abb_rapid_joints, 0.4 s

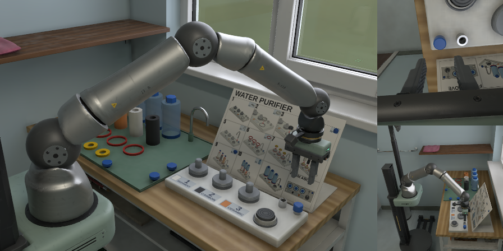R joints 27 52 -5 71 5 56 -33, 603 -318 157, 1 0 -100, -1 100 0, 40. Torso joints 574. Base. Camera -339 -760 765, 66 62 -42, 69 -72 2
MoveAbsJ [26.8,52.4,-4.8,71.0,5.0,56.4,-33.3], vmax, fine, tool0;
g_MoveTo 40.4;
Set_torso [574.1];
Set_base [0.0,0.0,0.0];

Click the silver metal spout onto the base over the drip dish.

MoveAbsJ [25.6,50.4,-3.6,73.5,3.9,55.9,-35.9], vmax, fine, tool0;
Set_base [0.0,-0.1,0.0];
